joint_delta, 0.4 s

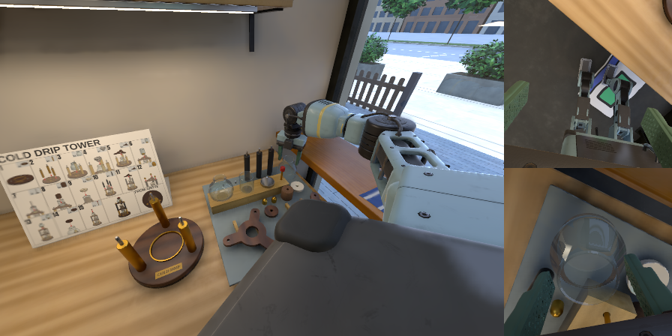R joints 97 77 -80 64 -91 83 -114, 447 -667 98, 0 0 -100, -98 -20 0, 69. L joints 132 38 -63 119 125 -114 93, 328 159 404, 0 0 -100, 0 -100 0, 110. Torso joints 434. Base. Head -50 38. Camera 154 -66 557, 51 -60 -62, -77 -64 0

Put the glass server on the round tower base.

R500500500500500500500478 E500500
